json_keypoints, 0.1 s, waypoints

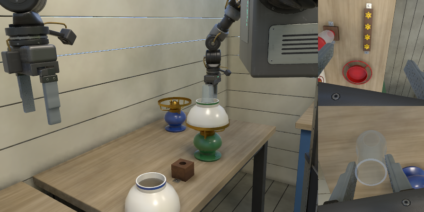R 224 -717 929, 0 0 -100, 31 95 0, 43. L 520 297 1143, 0 0 -100, -82 57 0, 110. Base. Camera 193 747 1279, 21 -94 -26, -98 -20 -5
{"right": {"points": [224.2, -716.5, 1049.4, 214.0, -746.9, 929.6, 233.3, -687.0, 929.3]}, "left": {"points": [519.7, 296.4, 1263.3, 466.6, 334.1, 1143.3, 573.1, 259.6, 1143.2]}, "base": [0.0, 0.0, 0.000]}

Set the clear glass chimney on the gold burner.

{"right": {"points": [265.5, -759.3, 1120.3, 257.5, -784.2, 1000.4, 273.1, -734.4, 1000.3]}, "left": {"points": [519.2, 297.2, 1263.1, 466.5, 335.6, 1143.2, 572.4, 260.2, 1143.0]}, "base": [0.9, 0.0, 0.001]}
